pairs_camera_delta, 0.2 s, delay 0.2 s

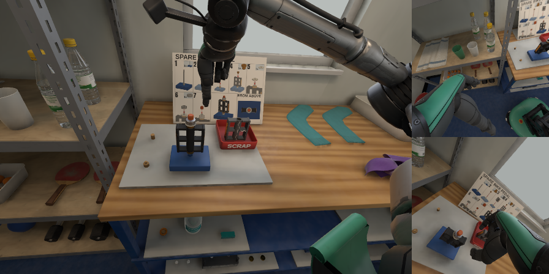R -2 -106 420, -7 76 65, -6 -65 76, 32, tips 15 14 124, 15 79 125, 6 44 73, -10 41 62, -21 39 58. L -468 9 68, 34 81 47, 35 36 -87, 96, tips 15 12 123, 21 -106 124, 4 -106 125, -13 -107 122, -28 -104 102. Base. Head -28 32. Camera 1289, 7 -78 -63

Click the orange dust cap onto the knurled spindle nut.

R: position x=+43 y=+1 z=-26 rotation rx=-0.2 ry=+0.1 rz=-0.1 thumb thumb_x=+0 thumb_y=+0 thumb_z=+0 index index_x=+0 index_y=+0 index_z=+0 middle middle_x=+0 middle_y=+0 middle_z=+2 ring ring_x=+0 ring_y=+0 ring_z=+3 little little_x=+0 little_y=+0 little_z=+2 | L: position x=+1 y=+0 z=+0 rotation rx=+0.0 ry=+0.0 rz=+0.1 | base forward=+0 left=+0 turn_left=+0.0
